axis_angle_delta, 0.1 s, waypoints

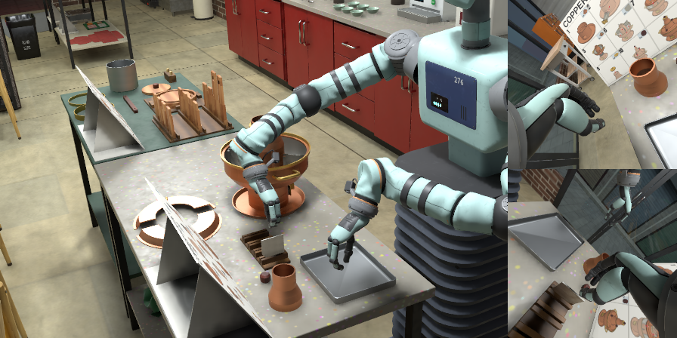R 546 -105 878, -1 1 -100, 2 100 1, 15, tips 13 26 104, 18 53 105, 3 54 105. L 500 167 902, 0 0 -100, -96 -29 0, 14, tips 13 -26 104, 18 -52 106, 3 -52 105. Base. Camera 1070 1151 1687, -33 -84 -44, -92 39 -7

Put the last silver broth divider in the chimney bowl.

right position: 0.0 0.2 -0.4; rotation: -0.45 -0.84 0.32 0.3; gripper: 1.6; thumb: 0.0 -0.1 0.0; index: 0.0 0.1 0.0; middle: 0.0 0.0 -0.1
left position: 0.0 0.0 0.0; rotation: 0.20 -0.06 0.98 0.6; gripper: 1.5; thumb: 0.0 0.0 0.0; index: 0.0 0.0 0.0; middle: -0.1 -0.1 0.0
base: 0.0 0.0 0.0
